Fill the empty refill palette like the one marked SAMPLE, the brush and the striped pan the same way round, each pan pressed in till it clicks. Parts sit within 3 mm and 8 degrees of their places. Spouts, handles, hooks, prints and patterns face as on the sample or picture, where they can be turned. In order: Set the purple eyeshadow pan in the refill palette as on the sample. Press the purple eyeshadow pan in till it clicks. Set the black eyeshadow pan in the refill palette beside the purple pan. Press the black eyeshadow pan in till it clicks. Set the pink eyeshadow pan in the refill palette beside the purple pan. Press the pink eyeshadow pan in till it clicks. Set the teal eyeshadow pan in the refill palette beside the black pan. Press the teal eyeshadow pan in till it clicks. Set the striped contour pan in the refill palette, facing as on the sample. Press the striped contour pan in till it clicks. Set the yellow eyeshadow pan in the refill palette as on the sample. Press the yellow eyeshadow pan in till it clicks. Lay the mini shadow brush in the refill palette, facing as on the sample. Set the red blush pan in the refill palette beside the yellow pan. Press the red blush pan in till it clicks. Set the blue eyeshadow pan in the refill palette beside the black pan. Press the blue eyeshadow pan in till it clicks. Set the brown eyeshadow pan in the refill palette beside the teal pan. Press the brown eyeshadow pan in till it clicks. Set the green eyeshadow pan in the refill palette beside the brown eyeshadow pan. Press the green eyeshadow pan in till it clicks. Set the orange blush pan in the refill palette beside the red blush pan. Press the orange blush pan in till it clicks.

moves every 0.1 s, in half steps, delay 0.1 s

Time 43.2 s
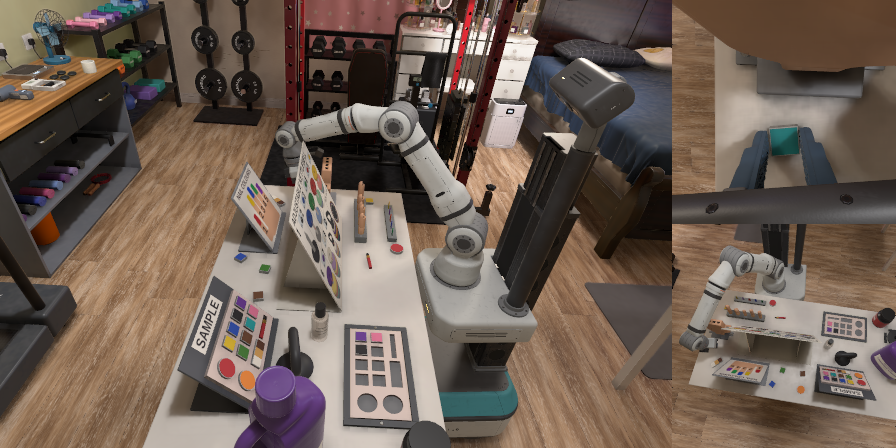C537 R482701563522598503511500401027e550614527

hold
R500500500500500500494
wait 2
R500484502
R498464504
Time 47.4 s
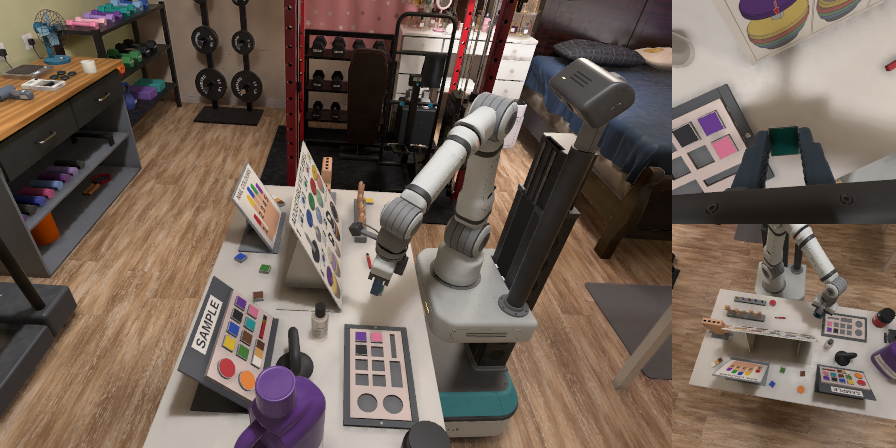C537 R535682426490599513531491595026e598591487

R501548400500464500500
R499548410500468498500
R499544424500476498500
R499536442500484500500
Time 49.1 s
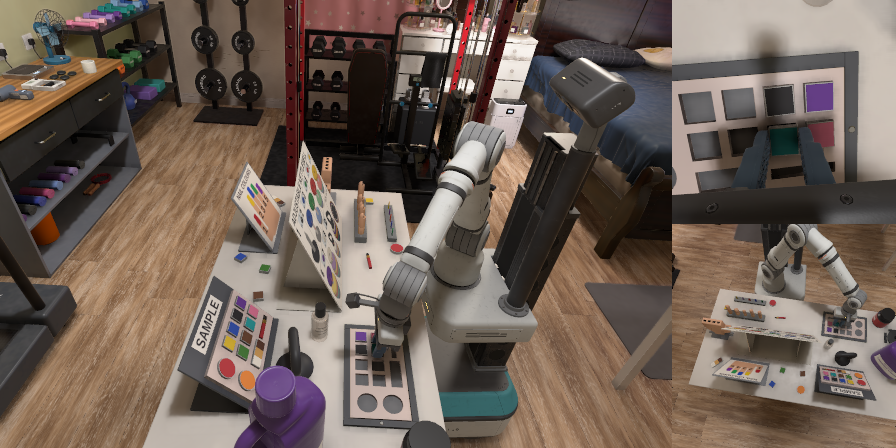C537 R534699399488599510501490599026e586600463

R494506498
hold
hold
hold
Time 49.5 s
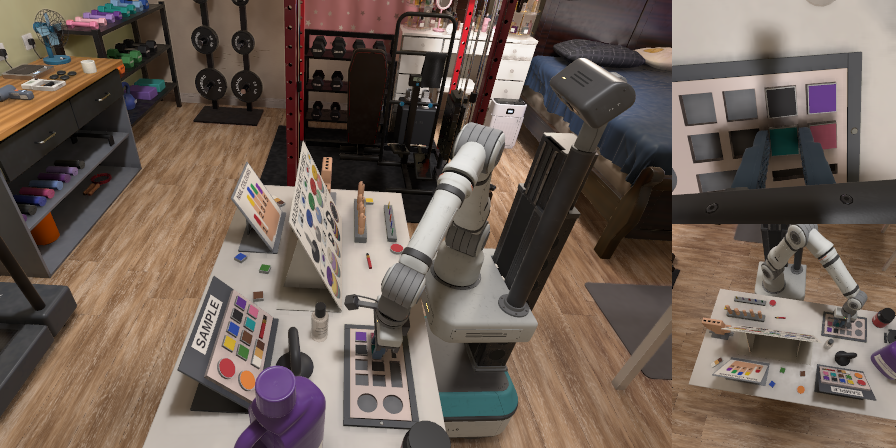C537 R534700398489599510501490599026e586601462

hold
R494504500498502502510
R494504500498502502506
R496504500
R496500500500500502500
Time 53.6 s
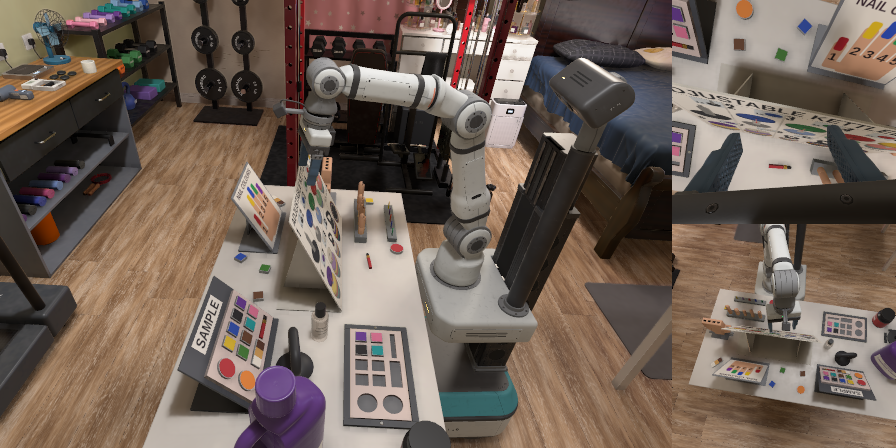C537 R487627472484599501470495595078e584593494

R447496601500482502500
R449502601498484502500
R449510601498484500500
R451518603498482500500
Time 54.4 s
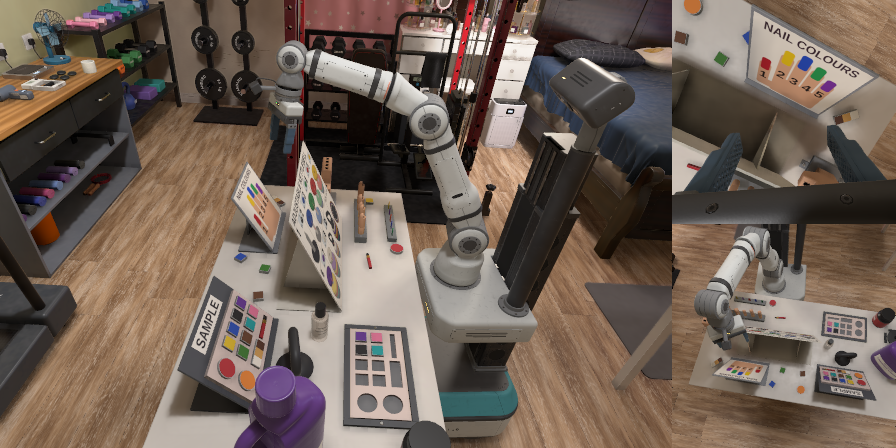C537 R467631514484599494447497585078e564601507

R469564590498484500500
R473570584500484500500
R477578576500486500500
R481588570498486500500
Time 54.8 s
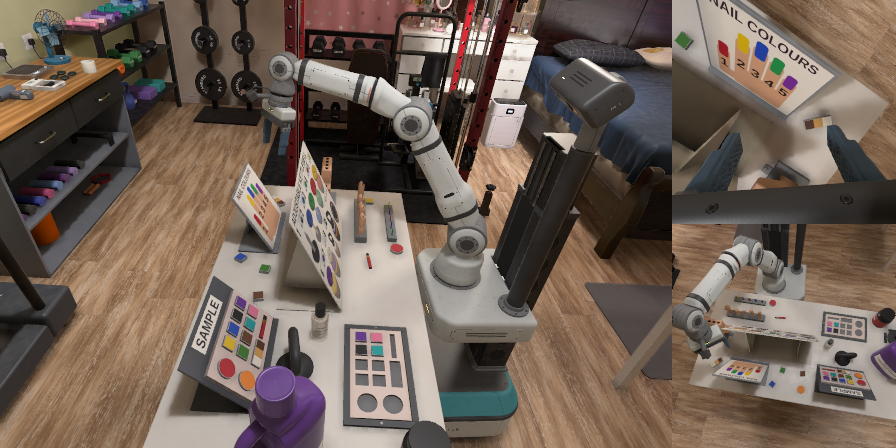C537 R461643532486599491438498578078e557607515

R487594562498488500500
R493598554500488500500
R497604544500492500500
R498606536
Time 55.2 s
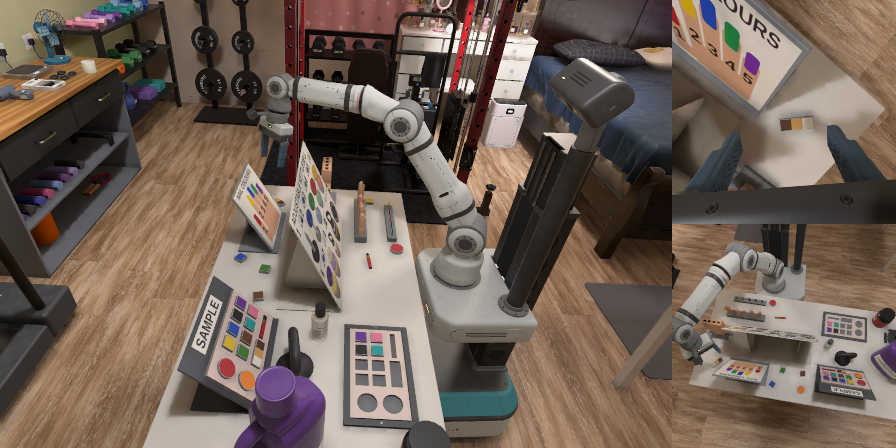C537 R457662545487598488431500572078e553611522

R500604528
R504598518
R506582510
R506566506
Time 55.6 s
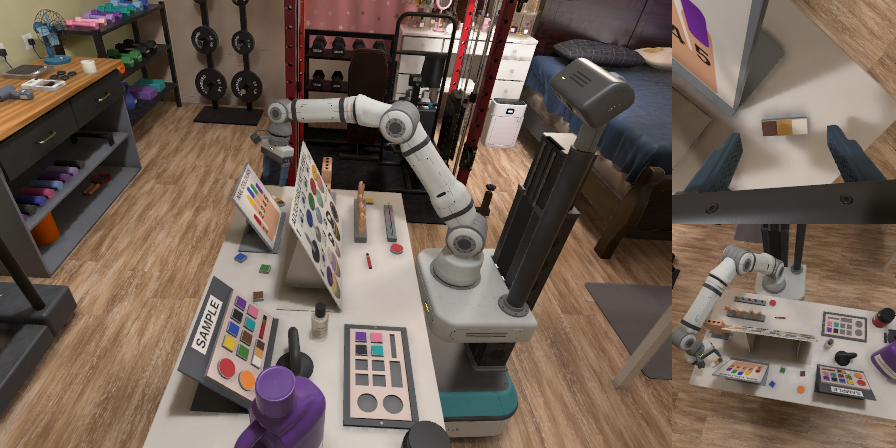C537 R458684551487598488430500571078e551613525

R504546504
R502530502
R502514502
hold
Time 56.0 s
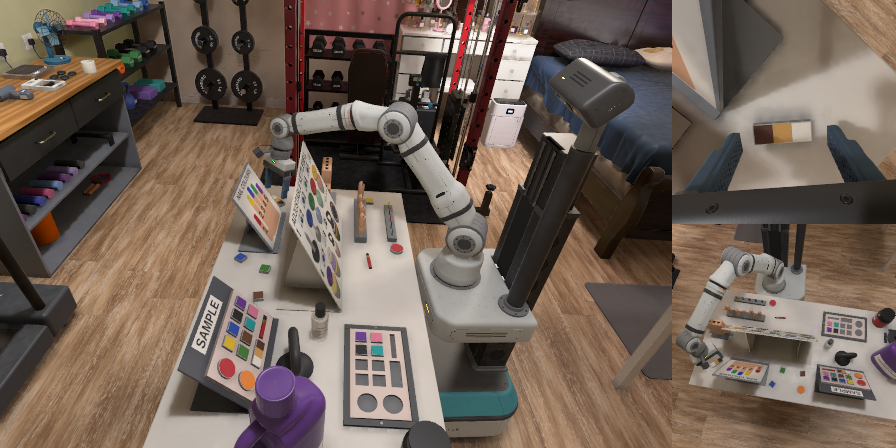C537 R458695552487598488430500571078e550614526

R500500500
hold
hold
hold
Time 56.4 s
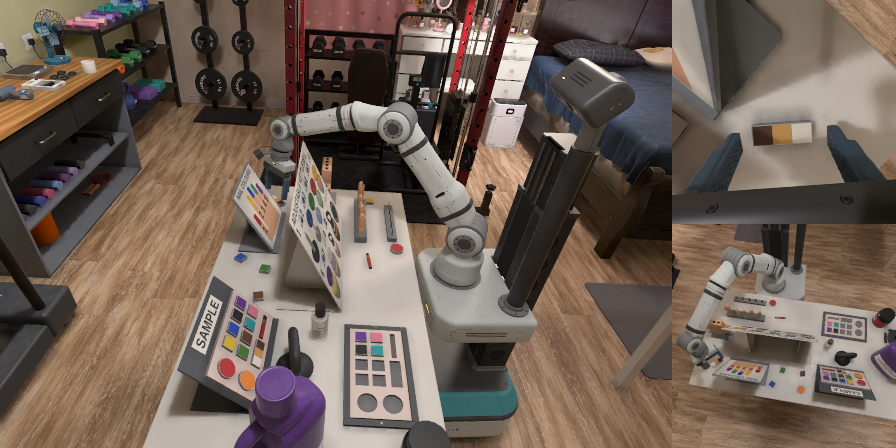C537 R458695552487598488430500571078e550614526

R502508500
R502518500500502500500
R502526500
R500526502
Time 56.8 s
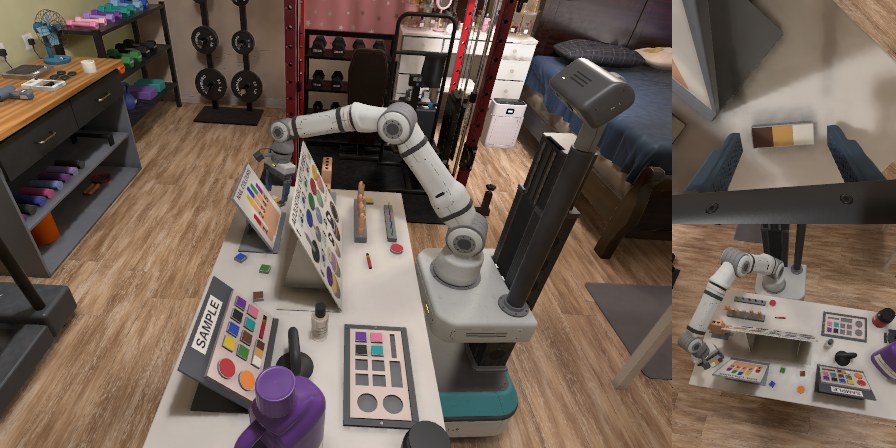C537 R459698552487598488430500572078e549614526

R500520500
R500512500500502500481
hold
R502502500
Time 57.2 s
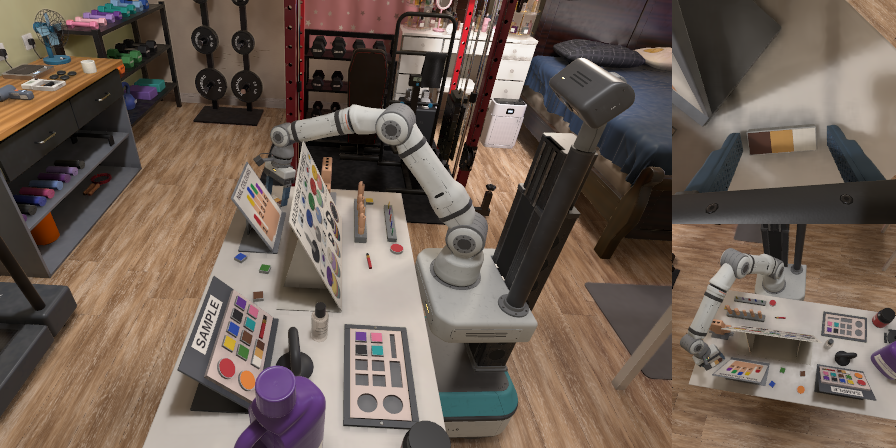C537 R459701552487598488431500572073e549615526

R502500498
hold
R502500498
R502500500500500500495
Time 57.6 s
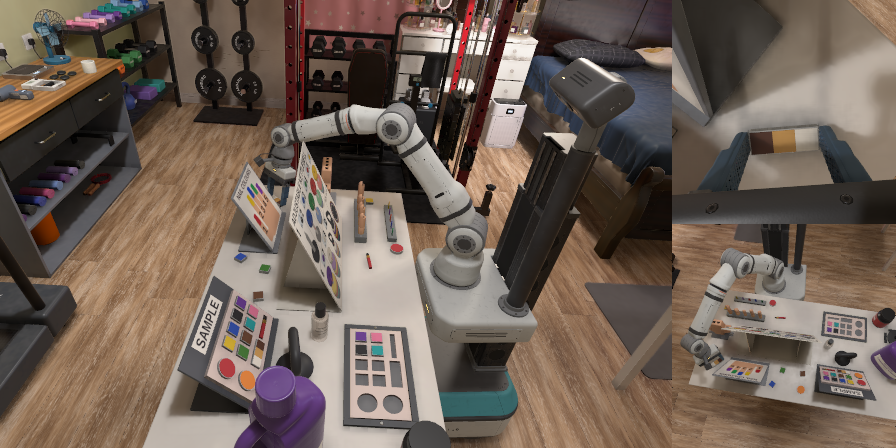C537 R459702552487598488431500572064e549615526

hold
R500500500
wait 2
R498484502
R498464504
R498438506
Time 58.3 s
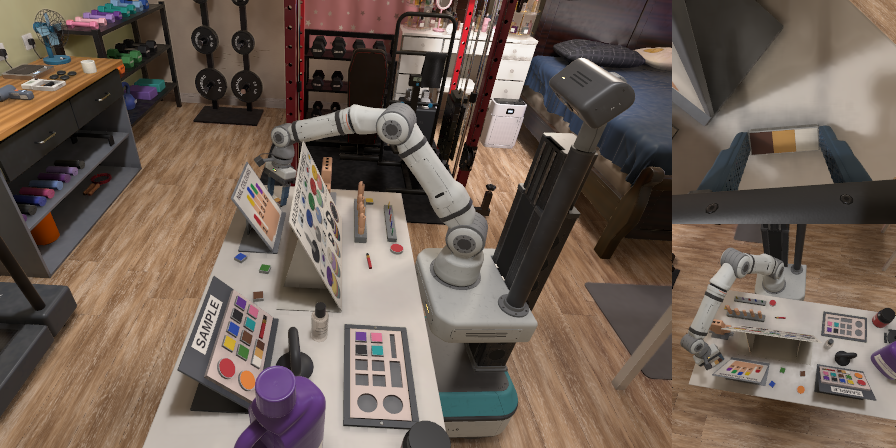C537 R459701552487598488431500572064e549615526

R498422506
R496402504
R498390502
R500382498
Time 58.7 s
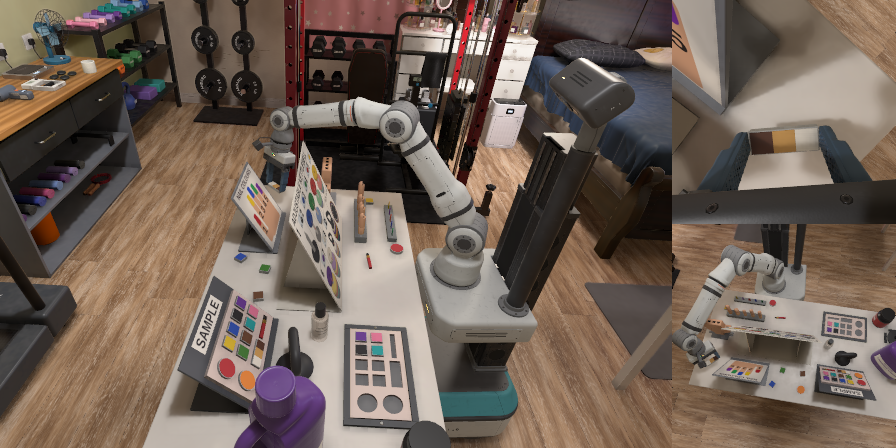C537 R458685553487598488431500572064e551613526

R504382494500498500500
R506384488
R510386480
R514388470
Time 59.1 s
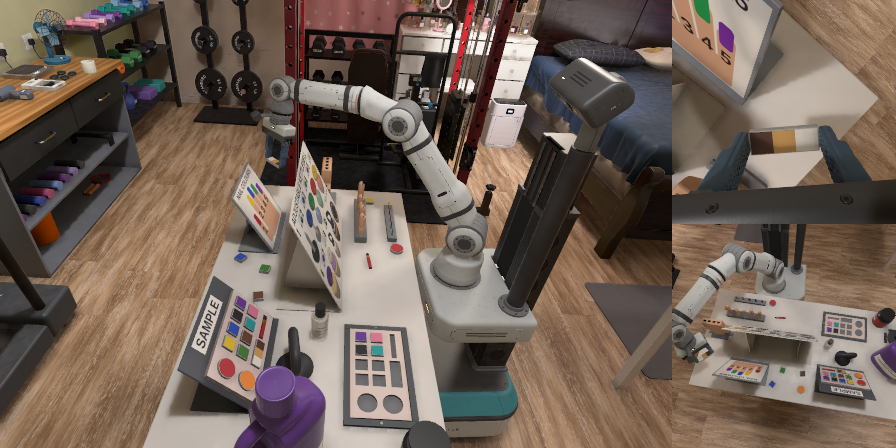C537 R459661552487598488430499572064e552612525

R520392462
R527400450
R533408438500496500500
R539420424500482500500
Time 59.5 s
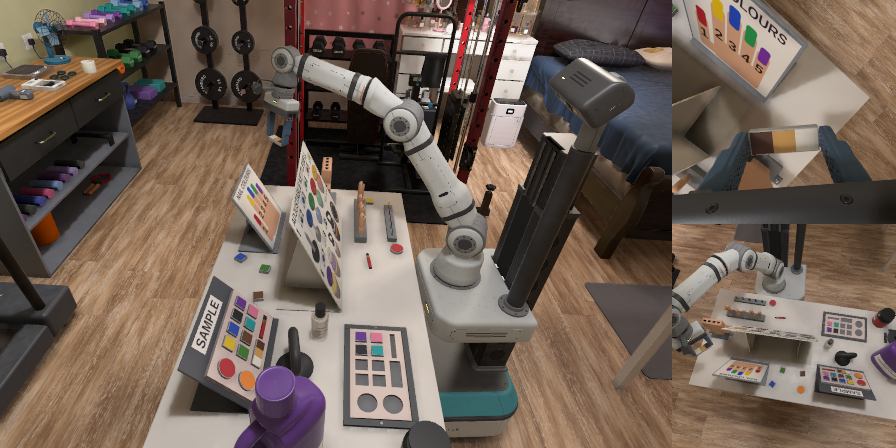C537 R463639545487598488431499572064e553610522

R543432415500470500500
R547448407500462500500
R551460401502460500500
R553474397502456500500
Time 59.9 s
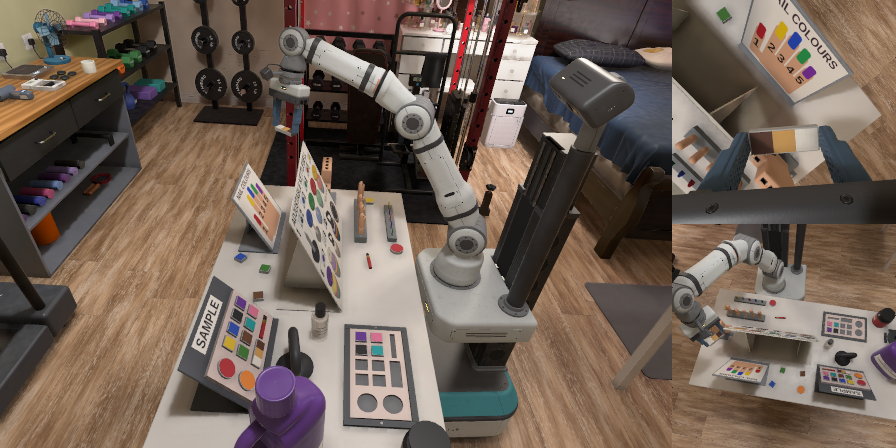C537 R471624528489599487419499558064e560604514

R555486395502454498500
R555496395500452498500
R555502395500452500500
R555508395502450500500
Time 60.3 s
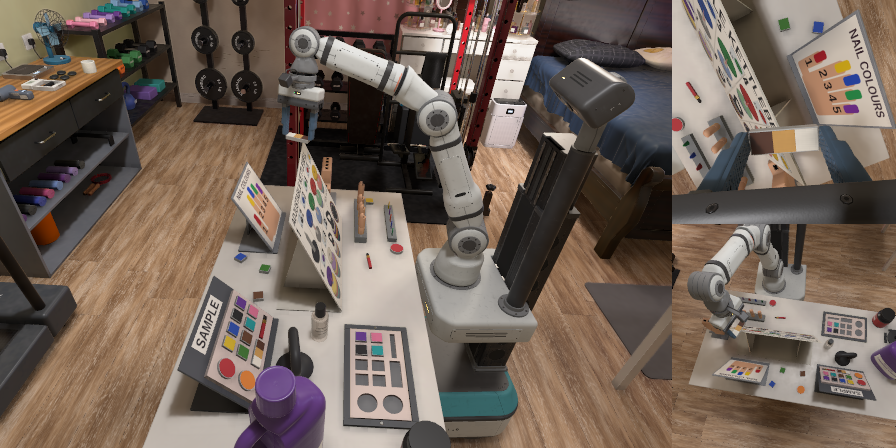C537 R483621503495599486403499525064e575596504

R555512395502450500500
R553520397502448500500
R551524399500448502500
R551528399500448502500
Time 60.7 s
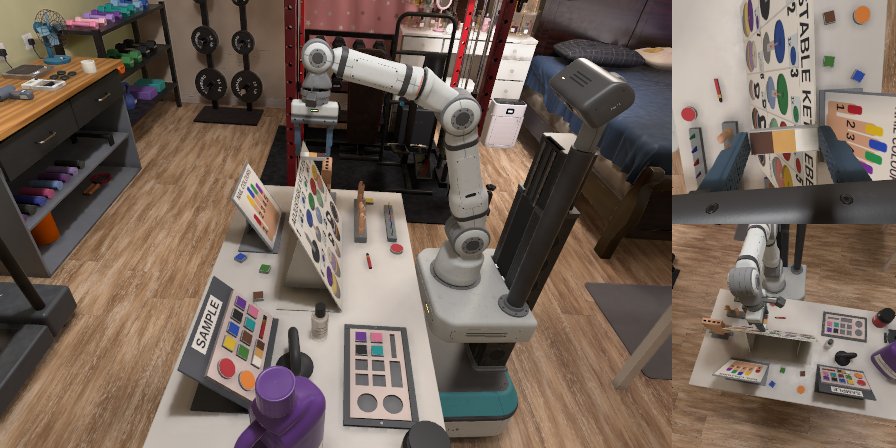C537 R495625482499599487401498488064e585593498

R551532399502448502500
R551536401502448500500
R551538401502448500500
R549540403500448502500
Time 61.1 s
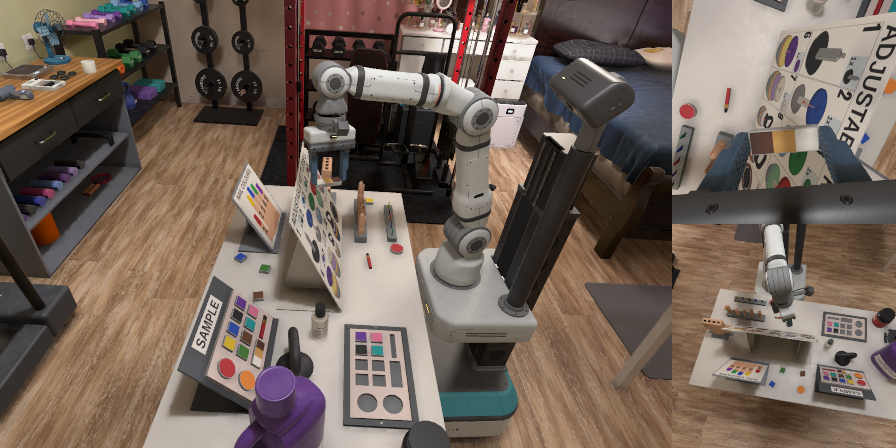C537 R504631464503599489410497457064e590592495

R549544405500448502500
R549548407500450502500
R547552407500450502500
R547554407500450502500
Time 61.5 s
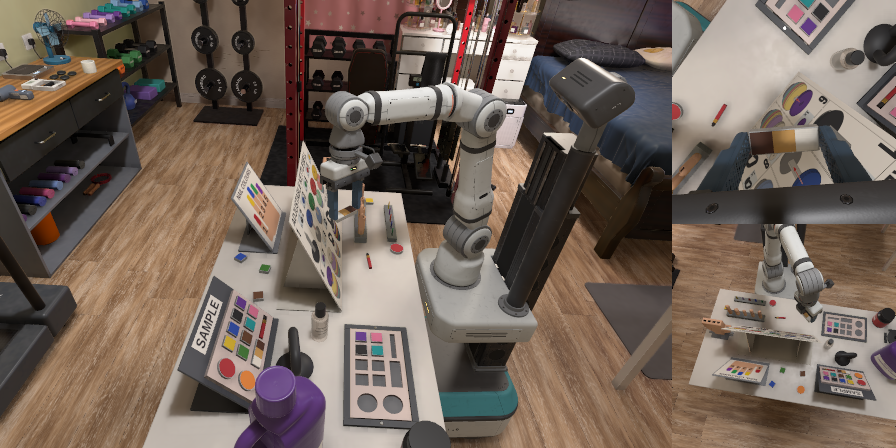C537 R515641441506599492435497424064e593592491

R547558409500452502500
R545562411498454502500
R545564413498456502500
R543568417498458502500
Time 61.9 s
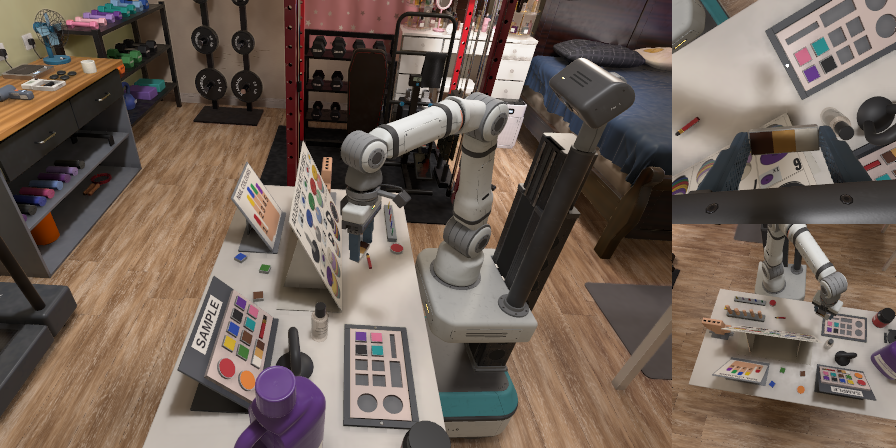C537 R524652425506600494461497408064e593592487

R541572417500460502500
R541574421500462502500
R539576422498468502500
R539580426498480500500
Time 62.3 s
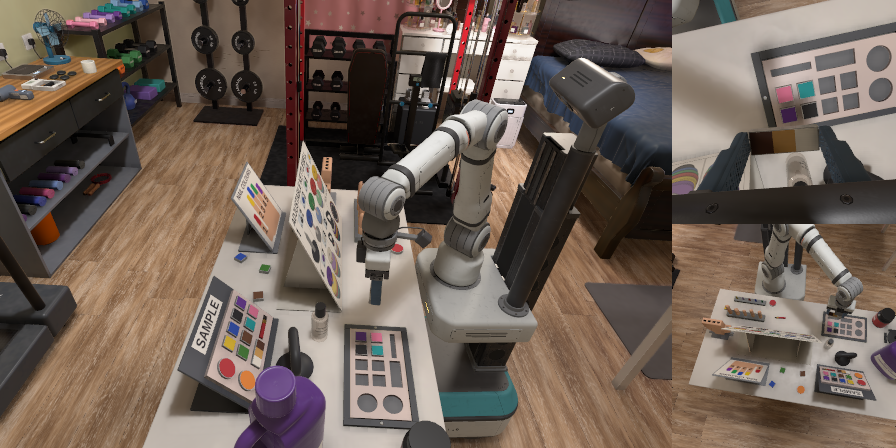C537 R534669406506600496493497400064e590595476

R537582430
R533582436
R529578444
R525566454
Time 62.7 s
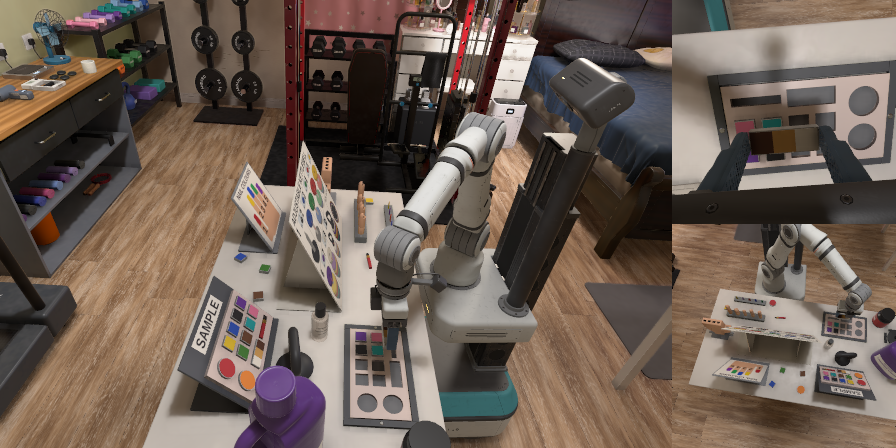C537 R541685392507600496499496400064e587599466

R520552464
R512530480
hold
R500500500
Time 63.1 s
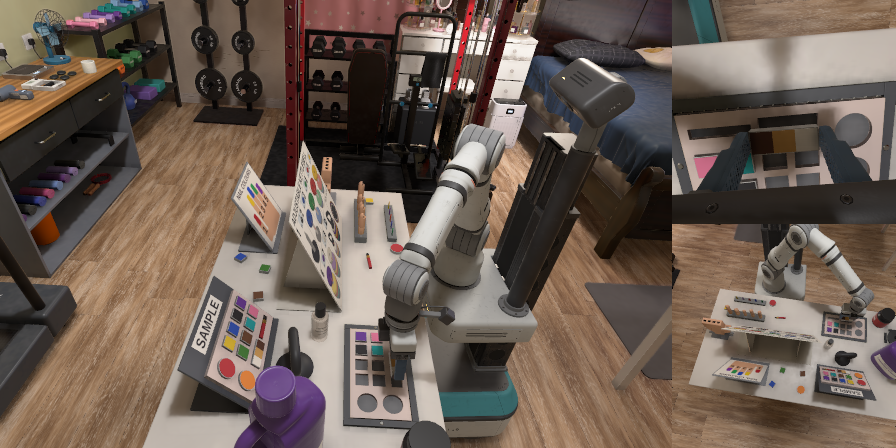C537 R544695386507600496498496400064e586601461

hold
R500500500
R502508496
R506514490
R504512492
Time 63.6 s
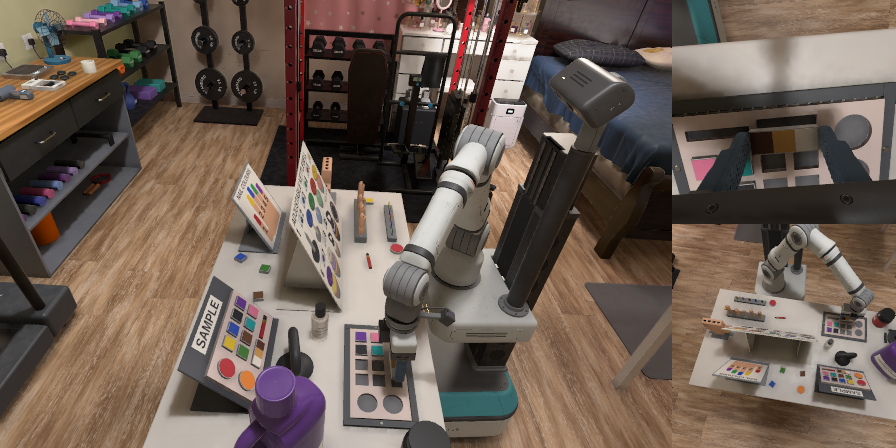C537 R544695385507600496498496400064e586601461

hold
R500500500
hold
hold
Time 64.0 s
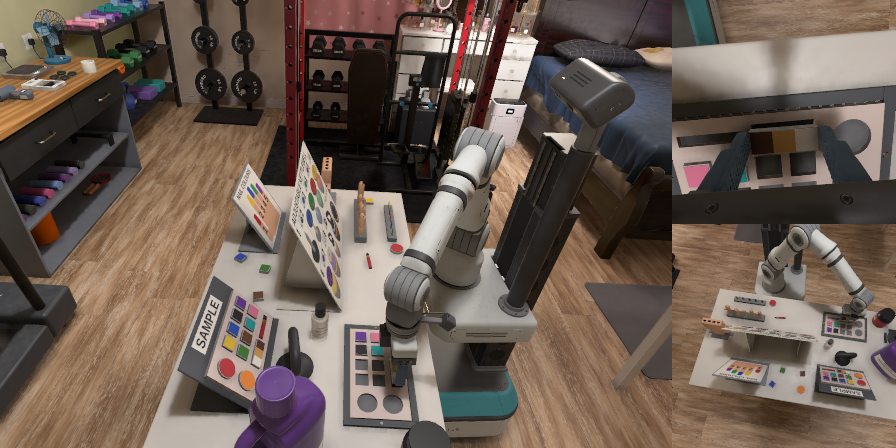C537 R545697384507600496498496400064e586602460

R498504500500500504500
R498510500
R502514500500500504500
R504512500
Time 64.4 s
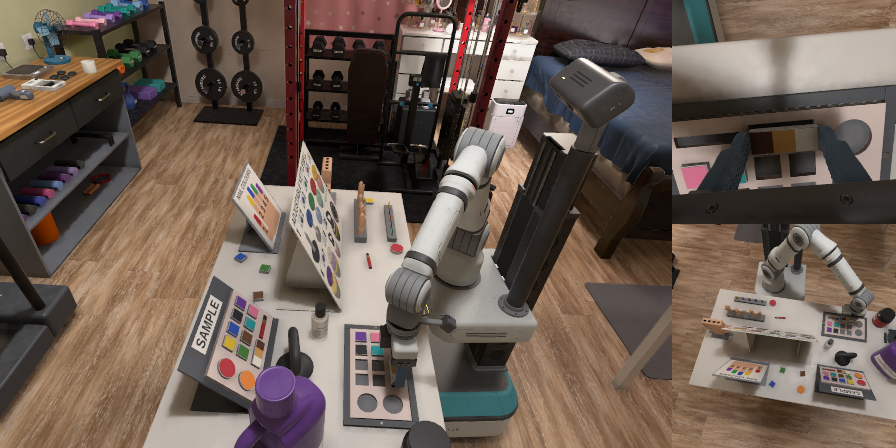C537 R545698384505600496498496400064e586602459

R506506504
R508506506
R506506506
R504506504
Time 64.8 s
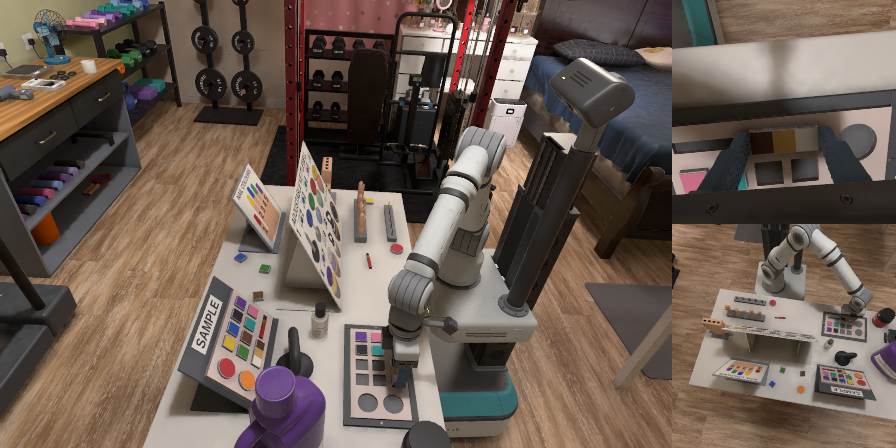C537 R546699385504600495498495400064e587602460

R502506502
hold
hold
R502508502502500500510
R502508502502500500507
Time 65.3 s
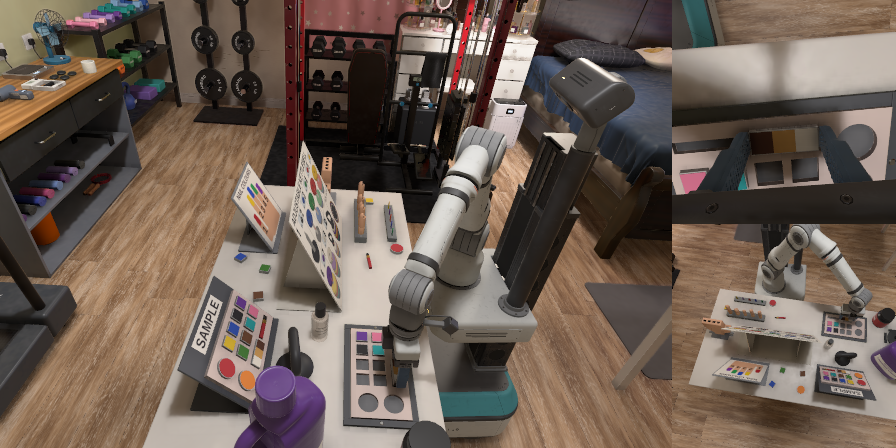C537 R546700385504600495499495400064e587602460

hold
R500496498
R500490496
R500484486
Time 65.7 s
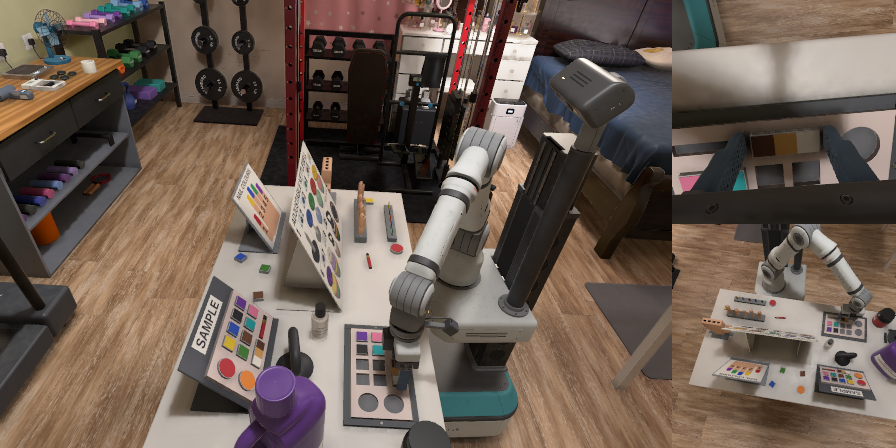C537 R546700385504600496499496400071e587602460

R503486456
R509494432
R507506444
R504512478
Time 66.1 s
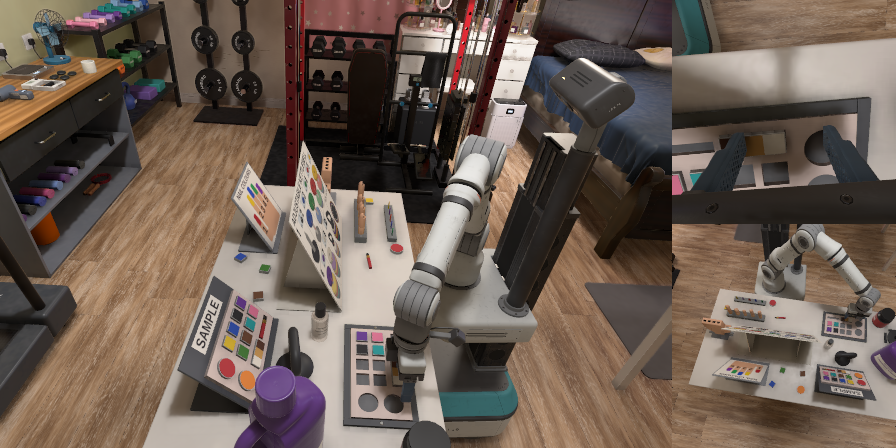C537 R547698375504600496499496400071e586604455

R500514498
R500518500
R500522500
R500526500
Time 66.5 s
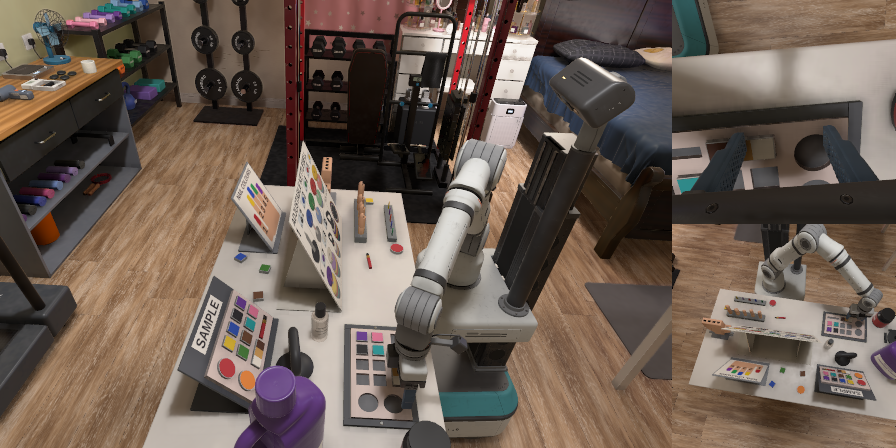C537 R547700374503600497498497400070e585606452

hold
hold
R500508502496502498500
R500490506496504496500
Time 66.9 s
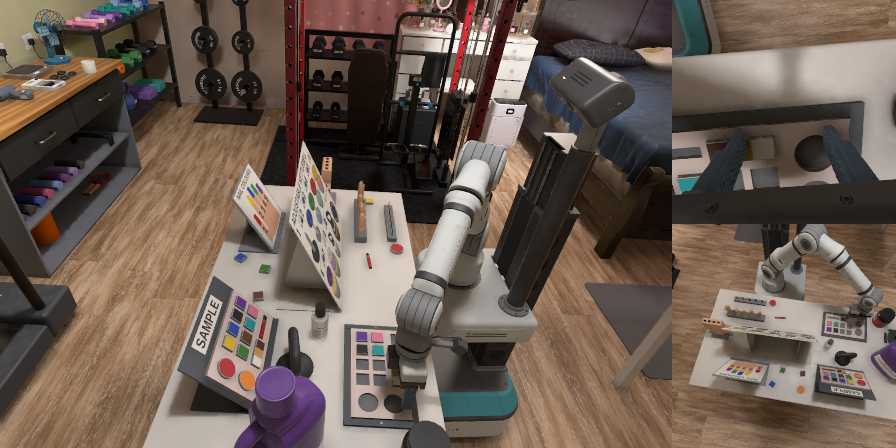C537 R547700374503600498498498400070e585606452

R500466524496514496500
R497442544496524498463
R493436568498532498500
R485442586498538496500
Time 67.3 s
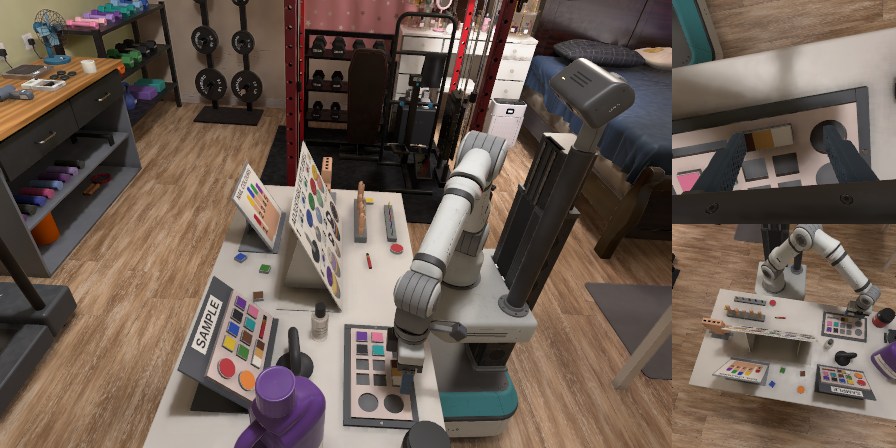C537 R547692380504600496486496401070e587603457

R481454600500542496500
R479464606500544496500
R479476606500546496500
R477482608498548496500
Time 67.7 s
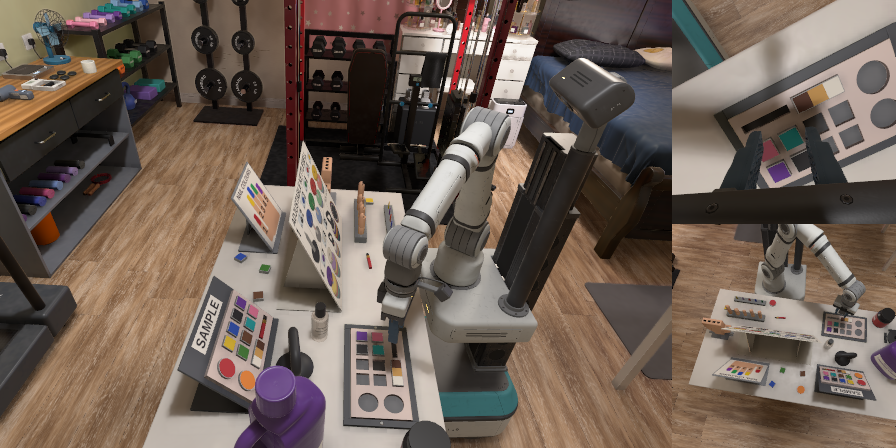C537 R543683401506600493457496410034e591595474

R479488610498548496500
R479490610498548496500
R481492610500550496500
R483492610498550496500
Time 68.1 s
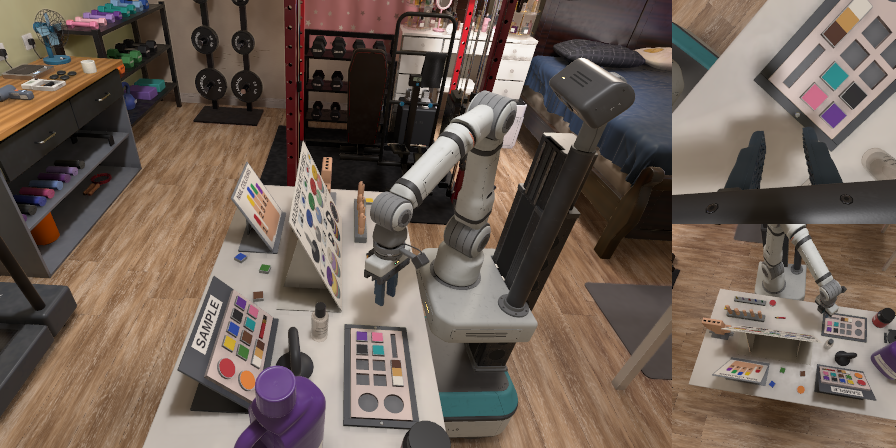C537 R539681423505599489429496430034e598591488

R485492612498552496500
R487492612498552496500
R489492610498554498500
R489492610498554498500
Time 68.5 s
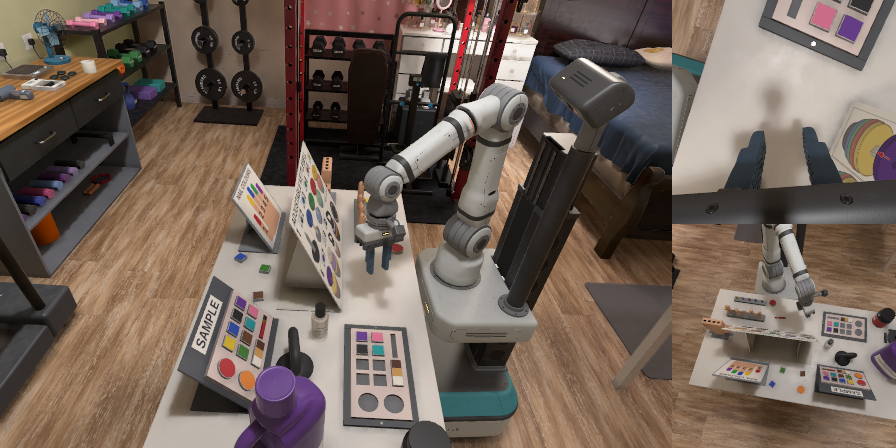C537 R536679449503599484406497466034e611589501

R491492612498554498500
R493492612498554498500
R497490612498554500500
R497488614498554500500
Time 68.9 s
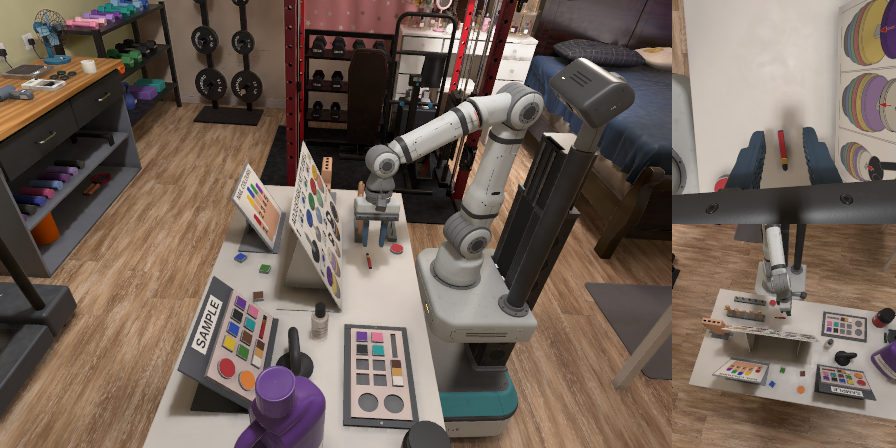C537 R535677472497598481400498504034e622590504

R499486614498554500500
R501486614498554500500
R505486614498554500500
R505488614498554500500
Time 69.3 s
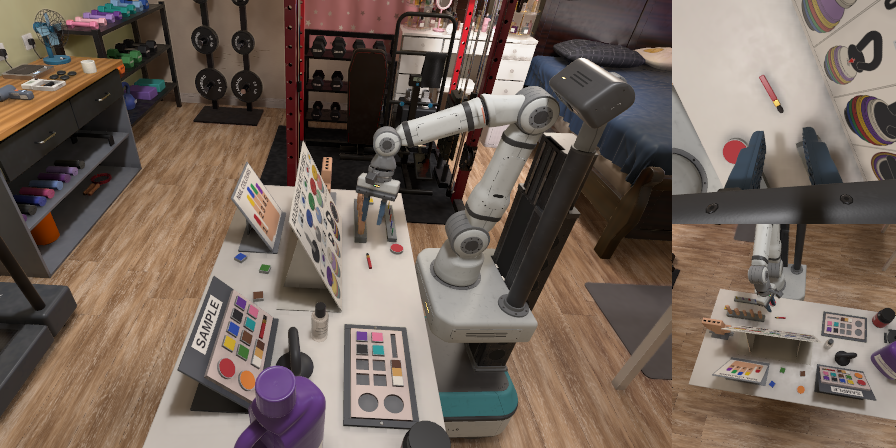C537 R535675496490598481409499542034e630591500

R507488616500554502500
R509488616500554502500
R513490616500552500500
R513494616500552500500
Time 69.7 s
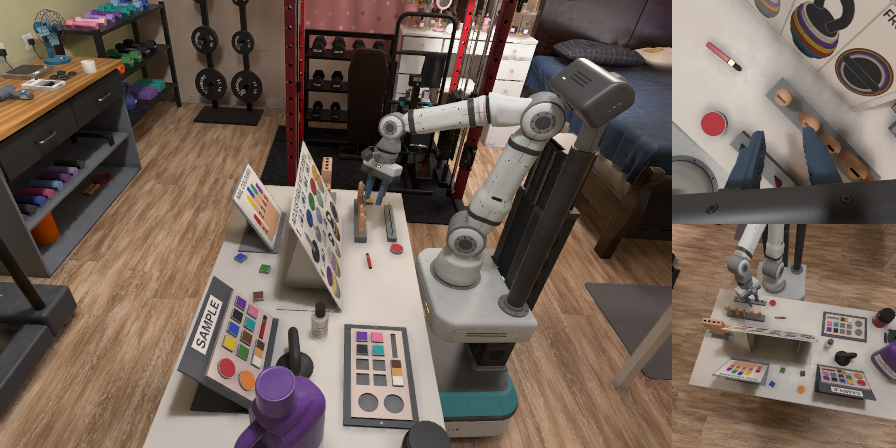C537 R538672519482597484431499573034e631592493

R515502616500550502500
R515510616500548502500
R515526612500548502500
R513542604500546500500
